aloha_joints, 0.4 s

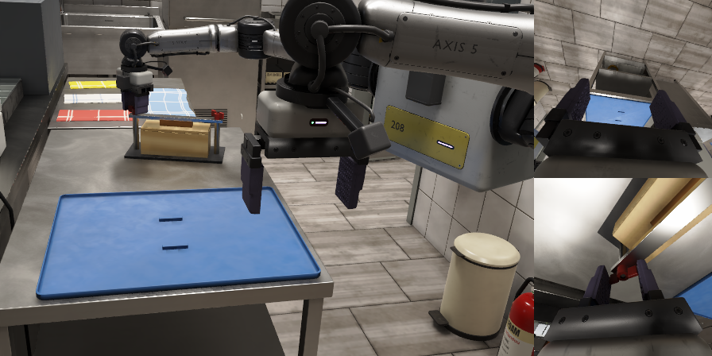R joints 97 86 -102 66 -87 85 142, 391 -748 982, 0 0 -100, -31 95 0, 43. L joints 118 39 -109 80 112 -93 110, 592 270 1179, 1 -2 -100, 95 -31 1, 94. Torso joints 324. Base. Camera 922 684 1415, -52 -76 -39, -84 55 6
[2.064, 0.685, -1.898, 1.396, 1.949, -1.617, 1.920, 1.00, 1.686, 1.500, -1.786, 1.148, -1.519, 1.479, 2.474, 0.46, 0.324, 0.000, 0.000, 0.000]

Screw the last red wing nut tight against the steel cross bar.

[2.064, 0.685, -1.898, 1.396, 1.949, -1.617, 1.920, 1.00, 1.686, 1.501, -1.786, 1.150, -1.520, 1.479, 2.483, 0.59, 0.324, 0.000, 0.000, 0.000]
